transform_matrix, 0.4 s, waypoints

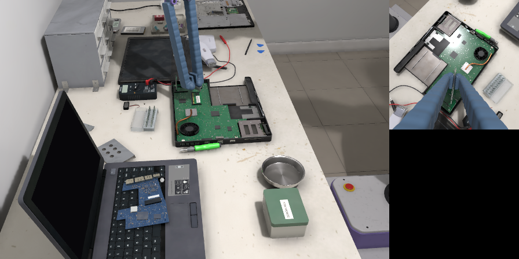R 887 -34 85, -13 19 -97, 85 53 0, 2. Camera 930 1051 748, -3 -78 -62, -100 6 -2
matrix: -0.519 0.846 -0.126 0.887 0.823 0.534 0.193 -0.034 0.230 -0.004 -0.973 0.085; gripper: 0.002

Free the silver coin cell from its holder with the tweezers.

matrix: -0.455 0.880 -0.133 0.880 0.847 0.474 0.239 -0.031 0.273 -0.004 -0.962 0.085; gripper: 0.000
